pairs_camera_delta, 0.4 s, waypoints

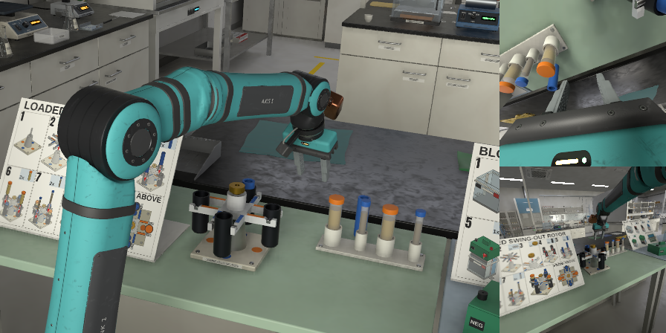R 144 13 1602, 13 73 68, -87 -24 43, 51. Camera 1570, 6 -92 -38

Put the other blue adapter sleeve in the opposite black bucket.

position x=+114 y=+32 z=+19 rotation rx=+2.3 ry=+7.2 rz=+0.5
